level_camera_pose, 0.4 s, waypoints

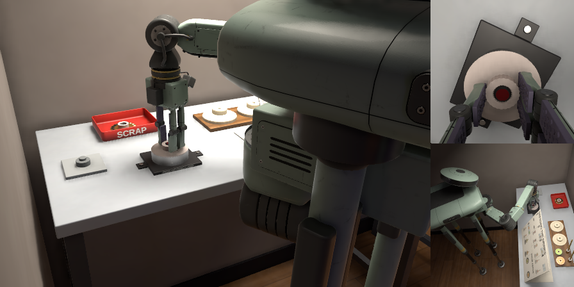R -106 391 840, 0 100 0, 77 0 -63, 34. Base. Camera 446, 0 43 90, 100 -1 0
R474598460500600500577500437034 B500500500

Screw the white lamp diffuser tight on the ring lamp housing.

R474598459500600500577500437054
